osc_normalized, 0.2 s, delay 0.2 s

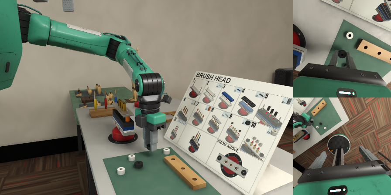R 396 -153 453, 0 0 -100, 0 -100 0, 110. L 558 127 40, 1 0 -100, 62 -79 0, 26. Base. Camera 574 -592 381, -4 97 -24, 100 4 -1

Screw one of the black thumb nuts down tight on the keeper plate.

[0.000, 0.000, 0.000, 0.000, 0.000, 0.000, -1.00, -0.059, 0.093, 0.214, 0.024, -0.027, 0.214, 0.99, 0.000, 0.000, 0.000]
